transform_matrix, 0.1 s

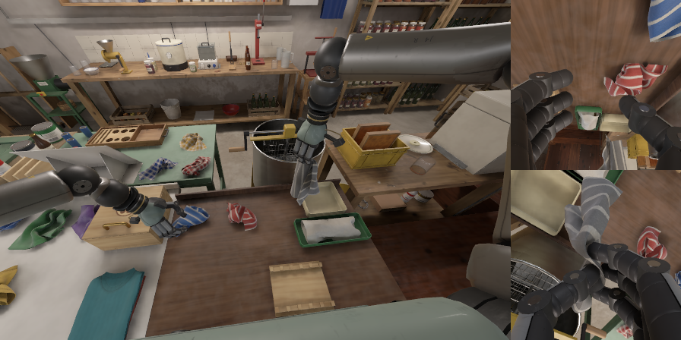R 553 -231 378, 0 -1 -100, -61 79 -1, 0, tips 0 -5 143, 23 2 145, 0 12 148, -23 0 144. L 450 230 198, -1 -53 -85, 100 0 -1, 44, tips 0 32 145, 23 -30 147, 0 -30 147, -23 -30 147. Base. Camera 135 -8 780, 68 -8 -73, -11 -99 0
right matrix: -0.791 -0.611 0.003 0.553 -0.611 0.791 -0.005 -0.231 0.001 -0.006 -1.000 0.378; gripper: 0.000; thumb: 0.000 -0.005 0.143; index: 0.023 0.002 0.145; middle: 0.000 0.012 0.148; ring: -0.023 0.000 0.144
left matrix: -0.002 1.000 -0.009 0.450 0.850 -0.003 -0.526 0.230 -0.526 -0.009 -0.850 0.198; gripper: 0.044; thumb: 0.000 0.032 0.145; index: 0.023 -0.030 0.147; middle: 0.000 -0.030 0.147; ring: -0.023 -0.030 0.147
base: 0.000 0.000 0.000

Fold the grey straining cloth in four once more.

right matrix: -0.747 -0.665 0.002 0.543 -0.665 0.747 -0.006 -0.211 0.002 -0.006 -1.000 0.378; thumb: 0.000 0.001 0.140; middle: 0.000 0.002 0.144
left matrix: -0.002 1.000 -0.009 0.443 0.811 -0.003 -0.585 0.228 -0.585 -0.008 -0.811 0.200; gripper: 0.045; index: 0.023 -0.031 0.147; middle: 0.000 -0.030 0.146; ring: -0.023 -0.031 0.147
